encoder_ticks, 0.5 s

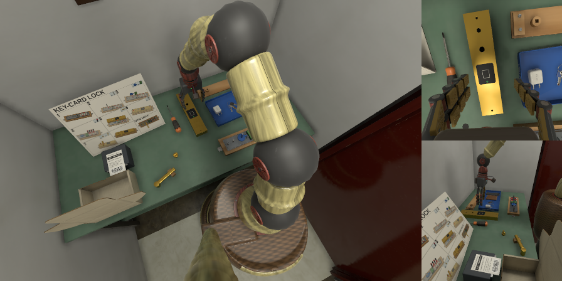R joints -18 22 30 89 0 35 7, 595 173 137, 6 2 -100, 18 -98 -1, 86. Torso joints 319. Base. Camera 29 173 937, 38 -6 -92, -17 -99 0
1848,2297,2395,3063,2044,2447,2132,86,319,0,0,2048

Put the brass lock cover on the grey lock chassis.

1832,2370,2386,3003,2048,2481,2075,86,319,0,0,2048
